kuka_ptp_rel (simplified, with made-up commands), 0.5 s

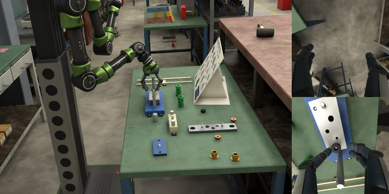R joints -41 -5 114 -29 -81 -134, 410 -6 81, 0 0 -100, -99 13 0, 44, tips 0 -31 146, 12 30 147, -12 29 147. L joints 74 8 129 -50 -113 -126, 101 619 254, -6 15 -99, -91 39 12, 126, tips 0 75 145, 12 -74 147, -12 -74 147. Torso joints 714. Base. Camera 463 -1755 822, -5 91 -41, 100 2 -6

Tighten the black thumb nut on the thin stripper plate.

R: PTP_REL {A1 6.15, A2 -2.51, A3 2.44, A4 20.57, A5 11.19, A6 -32.72}
R: GRIP(24.4)
R: SET_thumb({thumb_x 0.0, thumb_y 11.2, thumb_z -2.6})
R: SET_index({index_x 0.0, index_y -8.2, index_z -2.0})
R: SET_middle({middle_x 0.0, middle_y -7.7, middle_z -2.0})
